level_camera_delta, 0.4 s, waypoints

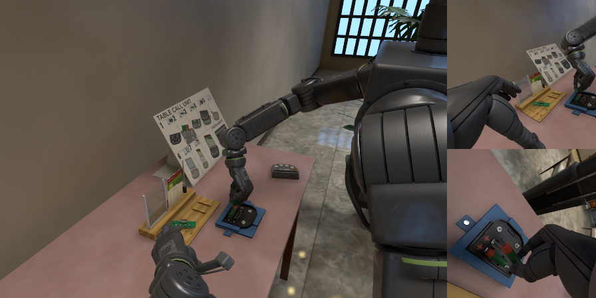R 38 558 700, -41 91 -9, 79 30 -54, 3, tips 13 28 104, 13 50 106, 6 38 53, -8 36 47, -18 35 43. L -70 448 408, 22 78 58, 59 36 -72, 81, tips 13 10 103, 18 -89 104, 3 -89 105, -11 -90 102, -24 -88 86. Base. Camera 630, 0 47 88, 100 0 0

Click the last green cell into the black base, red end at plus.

R512526494502465504497t501511497i502489497m500500499r500500500l500500500 L500500500 B500500500
